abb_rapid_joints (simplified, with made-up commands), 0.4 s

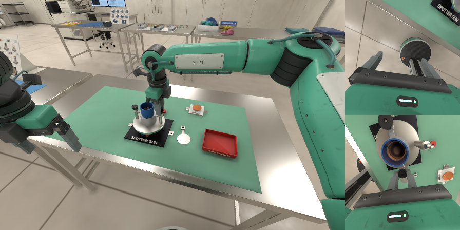R joints 108 12 -100 89 -72 84 7, 566 37 138, -1 0 -100, 93 -37 -1, 23. L joints 107 72 -76 138 116 -105 70, 347 300 207, 0 0 -100, 0 -100 0, 110. Torso joints 547. Camera 139 -1 502, 74 -2 -68, -3 -100 0
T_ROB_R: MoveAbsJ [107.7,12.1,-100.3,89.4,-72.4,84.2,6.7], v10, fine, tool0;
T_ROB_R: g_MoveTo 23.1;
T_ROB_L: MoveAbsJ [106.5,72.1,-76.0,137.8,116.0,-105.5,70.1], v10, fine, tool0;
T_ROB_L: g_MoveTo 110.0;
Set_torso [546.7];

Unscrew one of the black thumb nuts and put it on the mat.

T_ROB_R: MoveAbsJ [104.4,12.6,-96.0,89.2,-75.3,87.6,-42.1], v50, fine, tool0;
T_ROB_R: g_MoveTo 0.2;
T_ROB_L: MoveAbsJ [106.5,72.1,-76.0,137.9,116.0,-105.4,70.1], v10, fine, tool0;
Set_torso [547.6];
